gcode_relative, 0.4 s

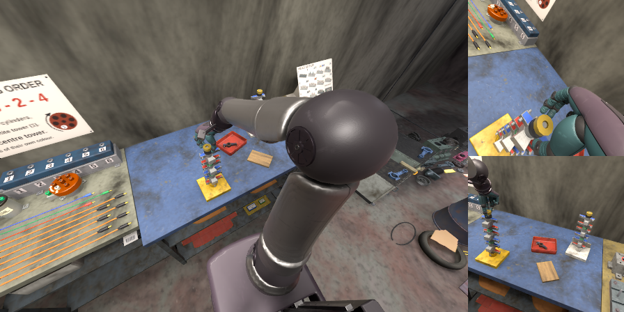R 504 70 1153, -1 -1 -100, 83 56 -1, 42, tips 15 18 124, 24 75 126, 7 75 125, -10 40 66, -21 39 59. Base. Head -19 48. Camera 15 128 1638, 63 -22 -75, -33 -94 0

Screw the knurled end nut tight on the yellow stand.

G91 G1 X0.4 Y-0.1 Z0.1 A0.0 B0.0 C44.7 S41.8
